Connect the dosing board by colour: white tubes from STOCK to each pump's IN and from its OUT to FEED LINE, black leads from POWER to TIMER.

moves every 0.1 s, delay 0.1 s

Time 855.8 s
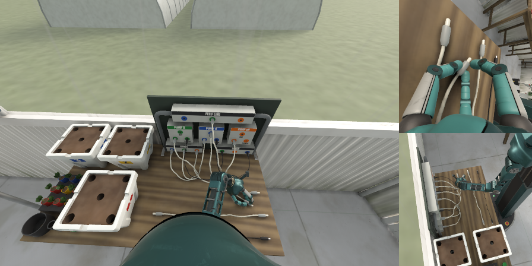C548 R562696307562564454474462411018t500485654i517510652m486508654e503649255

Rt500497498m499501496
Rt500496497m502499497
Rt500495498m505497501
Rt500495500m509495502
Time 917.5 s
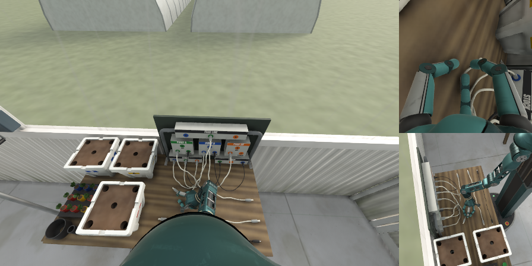C548 R470726322427561532507460591029t500476652i517510653m478513653e503646267

R494495502500505500500m497502501
R492496502500506500500t500501500m502499500
R493497501500505500500t500501500m505497499
R496498501500503501500m508495498
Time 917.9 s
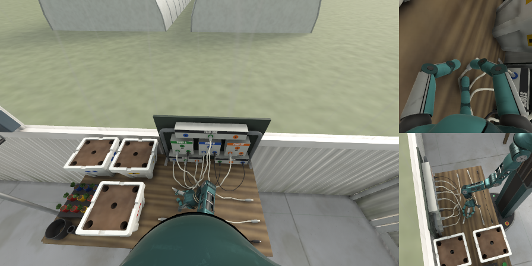C548 R468723323430561536513460591033t500479652i517510653m471517655e502647262

Rm509495498
R500500501m507496498
Rm505497499
R499500500
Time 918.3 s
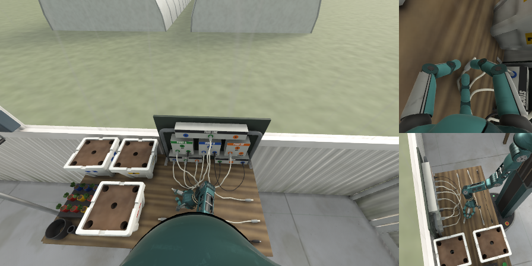C548 R467723324430561538515461591025t500480652i517510653m480512653e501647261

hold
hold
hold
R497501507500502500500
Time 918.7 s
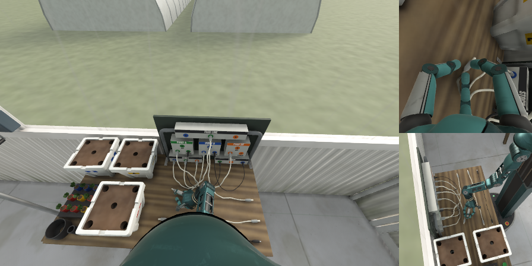C548 R467723324430560538515460591023t500480652i517510653m483510653e501647261

R493502515500503500500
R491502518500503500500
R492503517500503500500
R494507511500502500500
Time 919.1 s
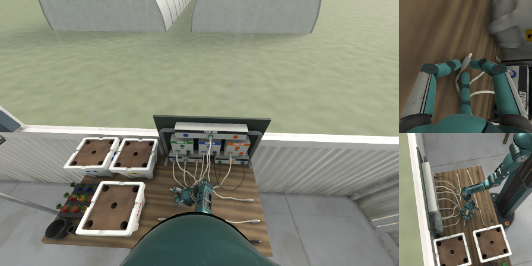C548 R464724329432560541519460590023t500480652i517510653m483510653e501646266

R497510505
R499510501
R500508499
hold
